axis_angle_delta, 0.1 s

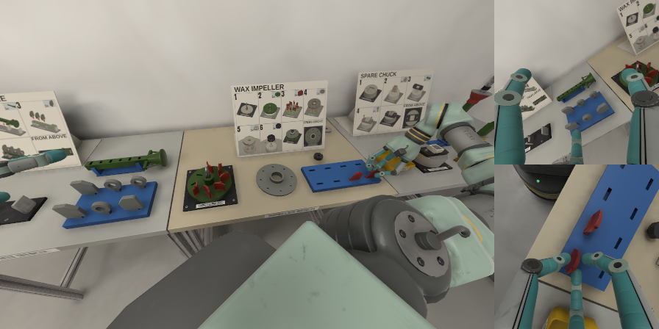R 101 -701 52, 18 31 -93, 87 -50 0, 21, tips 0 -19 147, 16 9 146, -16 9 146. L 465 123 349, 73 -56 -40, -61 -79 0, 142, tips 0 82 147, 71 -41 147, -71 -41 147. Base. Head -40 46. Camera 85 -53 520, 54 -44 -72, -64 -77 0

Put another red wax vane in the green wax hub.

right position: 0.1 0.0 -0.5; rotation: -0.78 -0.63 0.05 0.1; gripper: 2.1; thumb: 0.0 0.0 0.0; index: 0.0 0.0 -0.1; middle: 0.1 0.0 0.0
left position: 0.0 0.0 0.0
